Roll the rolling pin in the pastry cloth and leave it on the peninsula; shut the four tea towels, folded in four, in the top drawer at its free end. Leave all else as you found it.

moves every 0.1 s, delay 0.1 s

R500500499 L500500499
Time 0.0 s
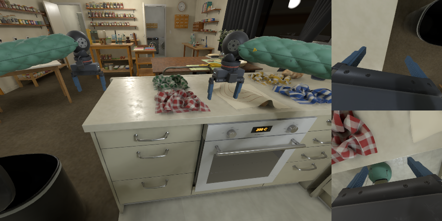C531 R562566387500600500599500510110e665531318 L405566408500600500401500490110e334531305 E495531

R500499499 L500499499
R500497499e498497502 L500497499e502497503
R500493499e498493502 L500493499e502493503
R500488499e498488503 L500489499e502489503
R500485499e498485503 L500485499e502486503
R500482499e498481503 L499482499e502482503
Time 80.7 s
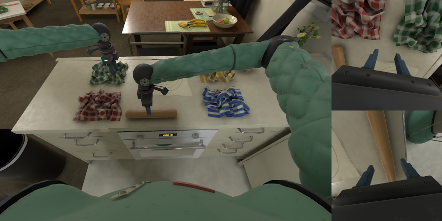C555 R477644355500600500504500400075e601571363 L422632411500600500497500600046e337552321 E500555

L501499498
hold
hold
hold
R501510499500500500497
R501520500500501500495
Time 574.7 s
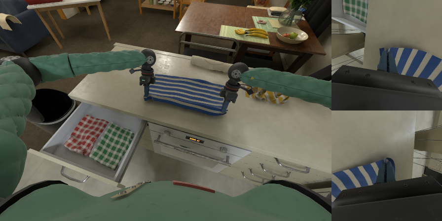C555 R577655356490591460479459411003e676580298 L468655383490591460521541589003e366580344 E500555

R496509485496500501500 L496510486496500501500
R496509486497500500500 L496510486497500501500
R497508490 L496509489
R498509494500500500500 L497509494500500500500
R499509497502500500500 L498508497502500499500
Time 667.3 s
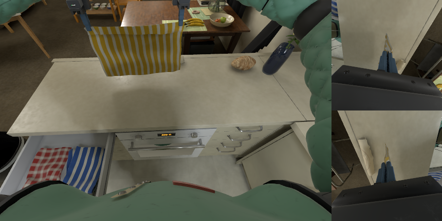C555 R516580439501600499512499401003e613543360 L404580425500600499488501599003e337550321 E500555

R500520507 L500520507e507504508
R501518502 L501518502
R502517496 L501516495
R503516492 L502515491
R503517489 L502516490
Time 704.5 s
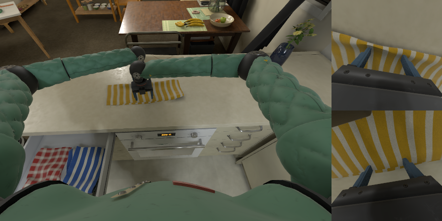C555 R465663385500600500599500515086e587586363 L459662416500600500599500515085e362586338 E500555

R501500499
hold
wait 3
L502501500
hold
hold
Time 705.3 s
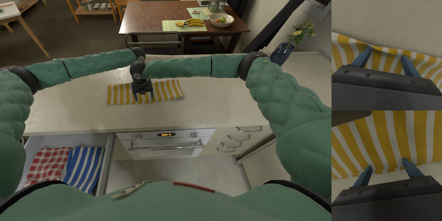C555 R465663385500600501599500515086e587586363 L459663417500600500599500515085e363586338 E500555

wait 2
R501501499
R501502499 L501502499
R501503499 L501503499
R501503499 L501504499
R501503499
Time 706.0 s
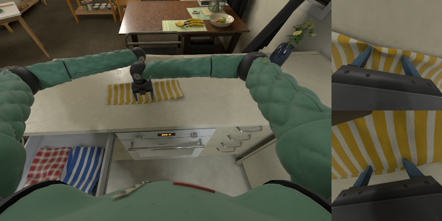C555 R465664385500600501599500515086e587586363 L459664417500600500599500515084e363587338 E500555

R501504499
R501504499 L500501499
R501504499 L500502499
R501504499500500500490 L501502499500500500491
R501503499 L501502499
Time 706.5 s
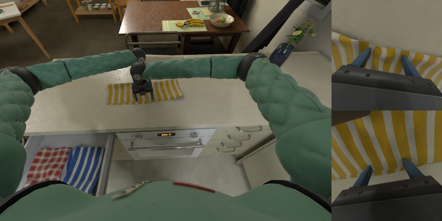C555 R465665385500600501599500515086e586587363 L459665417500600500599500515084e363587338 E500555

L501503499
hold
hold
hold
R501503499500500500492 L501503499500500500492
hold
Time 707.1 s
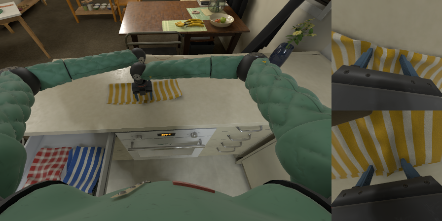C555 R465665386500600501599500515076e586587363 L459665417500600500599500515076e363587339 E500555

hold
L501502499
R501503499500500500490 L501502499500500500490
R501503499500500500490
hold
L501503499
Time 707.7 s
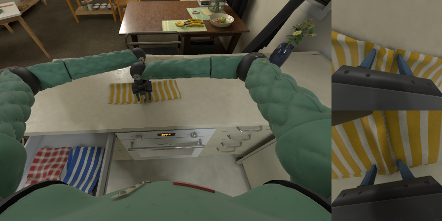C555 R465665385500600500599500516058e586587363 L459665417500600500599500515058e363587339 E500555

R502503499500500500492 L501503499500500500492
hold
hold
R501503499
R501503499500500500491 L500502499500500500490
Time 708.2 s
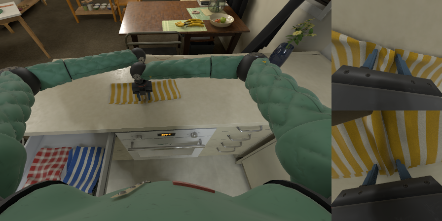C555 R465665386500600500599500516051e586587363 L459665417500600500599500515051e363587339 E500555

L500502499500500500490
L501503499
hold
R502503499501501500492 L501502499500500500493
hold
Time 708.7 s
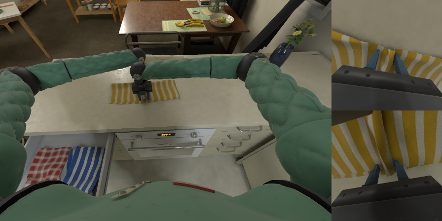C555 R465665386500600500599500516042e586587363 L459665417500600500599500515041e363587339 E500555

R501503499500500500500 L501503499500500500493
hold
R501503499500500500490 L501503499500500500490
L501502499
hold
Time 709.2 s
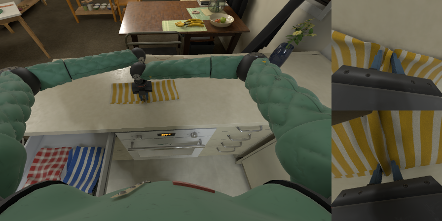C555 R465665386500600501599500515025e586587363 L459665417500600500599500515025e363587339 E500555

L501503499
R502503499500500500492 L501503499500500500490
L501503499500500500490
hold
L500502499
R501504499500500500491 L500502498500500500491
L500503499
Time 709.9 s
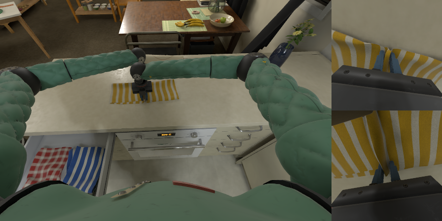C555 R465665386500600501599500515017e586587363 L459665417500600500599500515017e363587339 E500555

R501503498 L500503499500500500493
hold
L501503499500500501495
L501502499500500501495
L500503499500500500495
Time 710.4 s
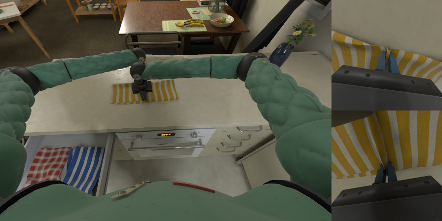C555 R465665386500600501599500515008e586587363 L459665417500600500599500515005e363587339 E500555

hold
hold
L500502500
L500502500500500500490
R501504498
L500503499
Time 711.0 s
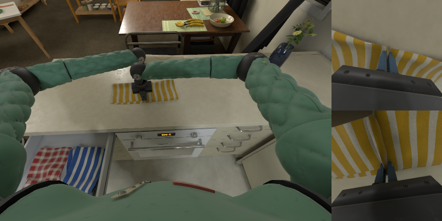C555 R465665386500600501599500515008e586587363 L459665417500600500599500515004e363587338 E500555

hold
R501503498
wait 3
L500502500
hold
R501504499
hold
R502503498 L501503499
hold
R501503498500500500495
R501504498
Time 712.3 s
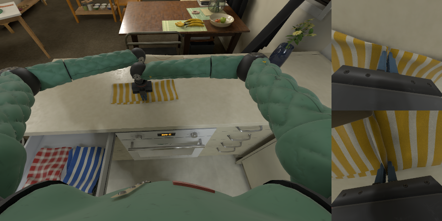C555 R465665386500600501599500515008e586587363 L459665417500600500599500515004e363587338 E500555

L500502500
R501503498
hold
L501503499
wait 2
L500502499
R501502498 L500501499
R501501498 L501500500
R501500499 L501499500
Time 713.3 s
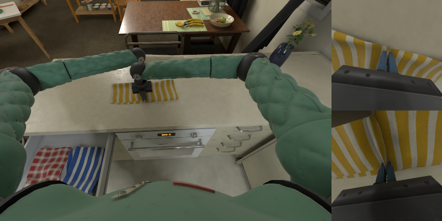C555 R465665385500600501599500515004e586587363 L459664417500600500599500515004e363587338 E500555

R501499498 L501498500
R502498498 L501497499
R502497498 L501497499
R501497499 L501497499
R500497499 L501497499
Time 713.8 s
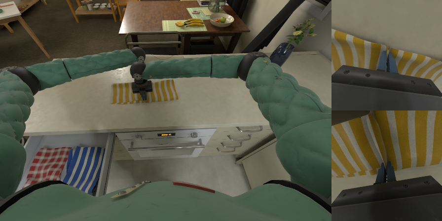C555 R465664385500600501599500515004e587586363 L459663417500600500599500515004e363587338 E500555

L501497499
R501499499
hold
hold
hold
R501488499 L501488499
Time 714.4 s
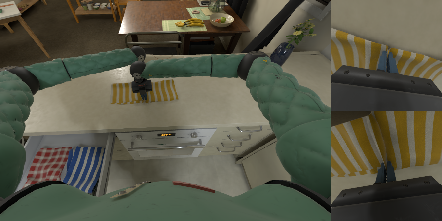C555 R465663385500600501599500515004e587586363 L459662417500600500599500515004e363586338 E500555

R501475499 L501476499
R501467499 L501469499
R501470498499501500500 L501471498
R501470498 L500470499
R500470499 L500470499
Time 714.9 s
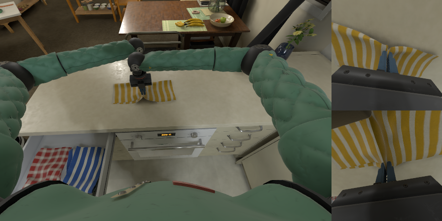C555 R465650385500600500599500515004e588580364 L459649417500600500599500515004e361582338 E500555

R501470498 L501470498500500501500
R502471497 L501471498e501485505
R502470497 L502470497
R502470497 L502470497
R502470497 L502471497
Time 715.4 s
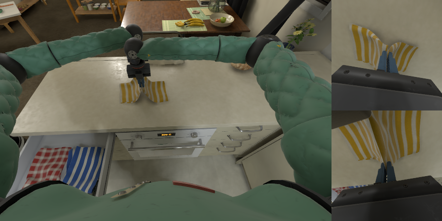C555 R465632384500600500599500515004e589570366 L459632416499600500599500515004e359573339 E500555

R502471497 L502471497
R502471496 L502470497
R502471496 L502471496
R503472494500499499500 L502471493500498500500e500488502
R505472491500498499500 L503472490500497500500e500487502
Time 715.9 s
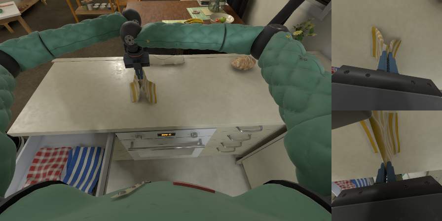C555 R466618383500600500599500515004e590563366 L459618415500600500599500515004e358568340 E500555

R505472489500497500500 L502473489500497500500e499488501
R506474489499496500500 L503473488500497500500e499489501
R506473490499497500500 L502472489500496500500
R505474490500497500500 L502475490500497500500
R504483493 L502483493
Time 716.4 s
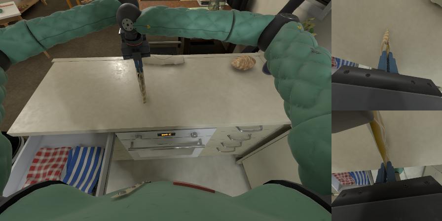C555 R468603379500600500598500520004e592556367 L460603410500600501598500521004e356561339 E500555

hold
hold
R501501499
hold
hold
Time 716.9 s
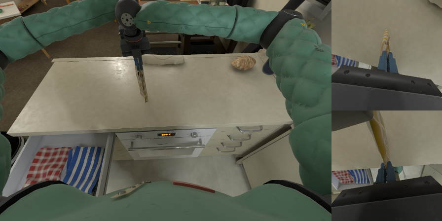C555 R468601378500600500598500521004e593553366 L460601408500600500598500521004e356560339 E500555

hold
hold
hold
hold
hold
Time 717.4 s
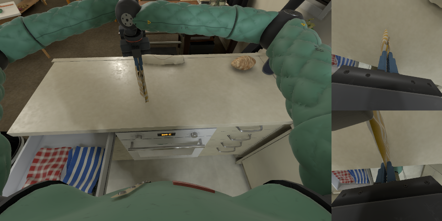C555 R468600378500600500598500521004e593553367 L460601409500600500598500521004e356560339 E500555

hold
hold
hold
hold
R504500491500497500500 L501500490500496500500
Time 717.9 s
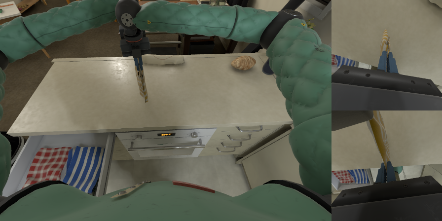C555 R468601378500600500598500521004e593553367 L460601408500600500598500521004e356560339 E500555

R507500484500493500500 L501500481500493500500
R509500480500492500500 L501500476500492500500
R510500480500492500500 L501499476500492500500
R509500480500492500500 L501500477500492501500
R509500481500492500500 L501500477500492501500
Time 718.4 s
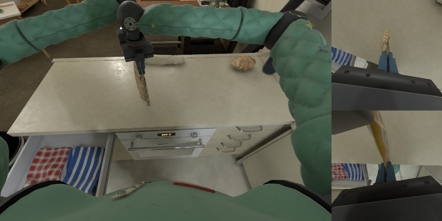C555 R472600370500600500594500533004e596553366 L460600399500600501594500533004e353561337 E500555

R509501481499492500500 L501500477500492500500
R509501481499492500500 L501500478500492500500e494499495
R509500480500492500500 L501500477499492500500
R509500480500492500500 L501500477499492500500
R509501480500492500500 L501501477500492500500
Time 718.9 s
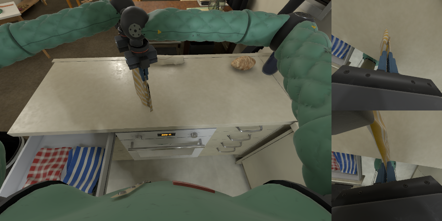C555 R476601360500600500589500546004e601554365 L460601388500600500589500546004e349561333 E500555

R509501481500492500500 L501500477500492500500
R509500481500492500500 L501500477500492500500
R508500482500493500500 L501500478500493500500
R506500488500496500500 L501500486500495500500
hold
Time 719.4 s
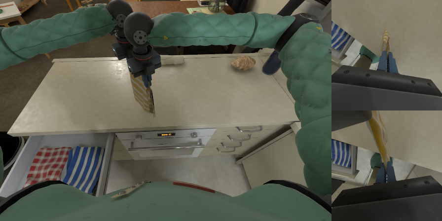C555 R480601351500600500582500558004e604554364 L460601377500600501582500558004e345562330 E500555

hold
hold
hold
hold
hold
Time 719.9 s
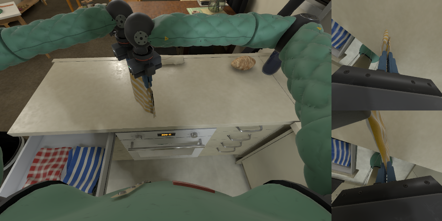C555 R480601351500600500582500558004e604555363 L460601376500600500581500559004e345562330 E500555

hold
hold
hold
hold
hold
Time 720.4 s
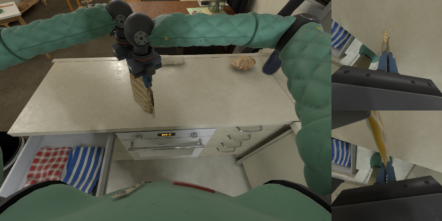C555 R480601351500600500582500558004e604555363 L460601376500600500581500559004e345562330 E500555

hold
hold
hold
hold
hold
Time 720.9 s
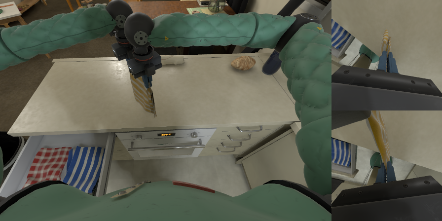C555 R480601351500600500582500558004e604555364 L460601376500600500581500559004e345562330 E500555

hold
hold
hold
hold
R497497505505499505500 L498489505506500505500
R493494512511499509500 L495477510511501509500
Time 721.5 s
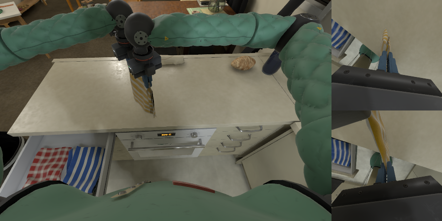C555 R480601351500600501582500558004e605555363 L460601377499600501581500559004e346561330 E500555

R492492515514500511500 L494471513514501511500e507474509
R492492514514500511500 L493473512514500511500e506474507
R492495513513500510500 L494478510513500510500e506473506
R492499512512500509500 L496484508512500509500e506468505
R492504512512500509500 L496489508512500509500e506466504
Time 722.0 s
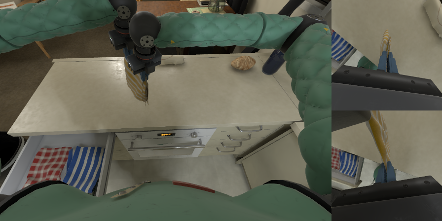C555 R475597359481595523581502558004e609556362 L456588383481595524582502558004e348546333 E500555

R493502512511499509500 L497487508511500509500e507465504
R494502511511499509500 L497487507511500508500e507472503
R495501510510500508500 L498488505510500508500e506477503
R496501506507500505500 L499492503507500505500e505483502
R498500501503500502500 L500497500e502493501
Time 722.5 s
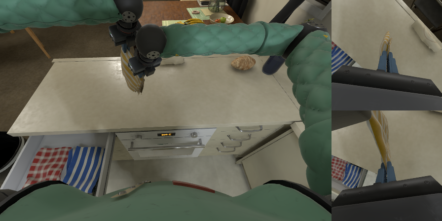C555 R471598365468586539581503559004e612560360 L454582387469586540581503558004e350533334 E500555

hold
hold
L501500499
hold
hold
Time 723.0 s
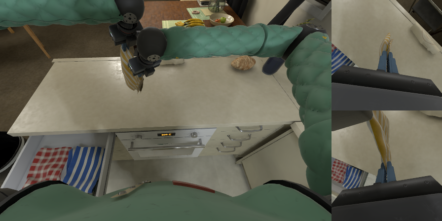C555 R471598366467585541581503559004e612560360 L454581388468585542581502558004e351531334 E500555

hold
hold
hold
hold
hold
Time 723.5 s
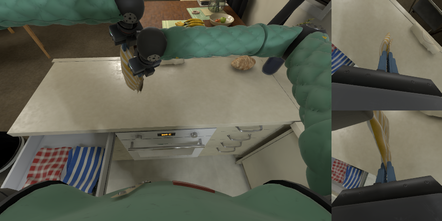C555 R471598366467585541581503559004e612560360 L454581388467585542581503558004e351531334 E500555

R505502494496500497500 L502507495496500497500
R508503489492500494500 L504513492491499494500
R509503486489500492500 L504517491489499492500
R509503486489500491500 L505517491489500491500
R509503486489500491500 L505516491489500491500
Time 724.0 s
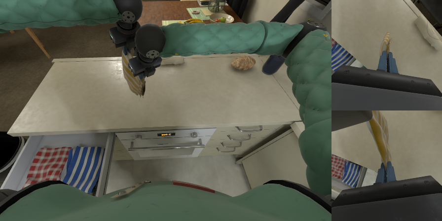C555 R473599362475592531581502558004e610557361 L455586385475592531581502558004e348536333 E500555

R509502485489500491500 L505516490489500492500
R508502487490500492500 L505515490490499493500
R508503488490500493500 L506515489491499493500
R508503488490500493500 L506515489491500492500
R508502487490500493500 L507515489490500492500
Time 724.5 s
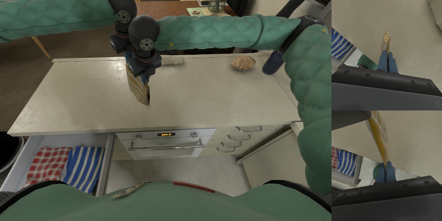C555 R477600356488598515581501558004e608555362 L458594381487598515581501558004e346542331 E500555

R507502488491500492500 L507514490490500493500
R507502489491500493500 L506514490491500494500
R505501492494500496500 L504509493495500496500
hold
hold
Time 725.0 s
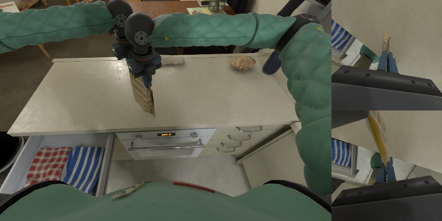C555 R480601351499600500582501558004e605555363 L460601376499600500581501558004e344549330 E500555

hold
hold
hold
L501501499
hold
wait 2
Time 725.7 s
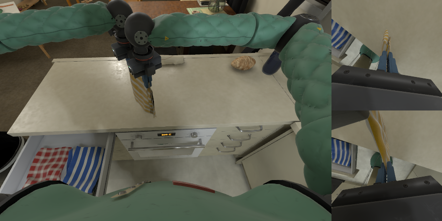C555 R480601351499600500582501558004e605555363 L460601376500600500582500558004e344549330 E500555

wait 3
B500500502
B500500509
B500500519
B500500529
B500500538
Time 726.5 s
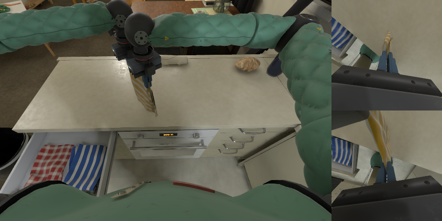C555 R480601351499600500582501558004e606555362 L460601376499600500582501558004e345549331 E500555

B500500548
B500500556
B500500563
B500500569
B499500575
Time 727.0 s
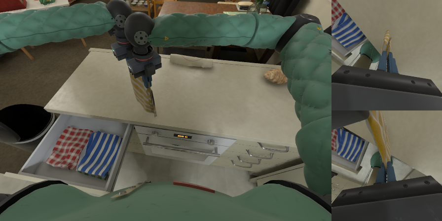C555 R480601351499600500582501558004e603555364 L460600377499600500582501558004e343549330 E500555

B499500578
R497501499 B500500582
B501500585
B501500582
B500500583
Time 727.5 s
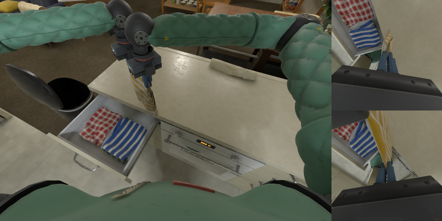C555 R480601351500600500582500558004e610555360 L460601376500600500582500558004e348549334 E500555

B500500581
B500500577
B500500572
B500500565
B500500558
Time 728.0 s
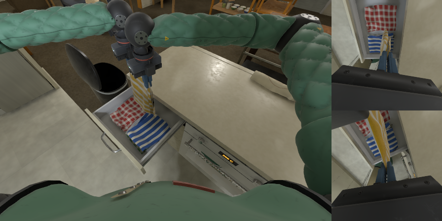C555 R480601351500600500582500558004e605555363 L460601376500600500582500558004e344549330 E500555

B500500549
B500500541
B500500531
B500500523
B500500512
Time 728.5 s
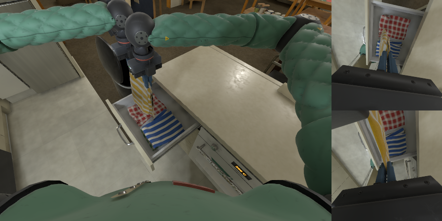C555 R480601351500600500582500558004e605555363 L461601376500600500582500558004e345549330 E500555

hold
hold
hold
hold
hold
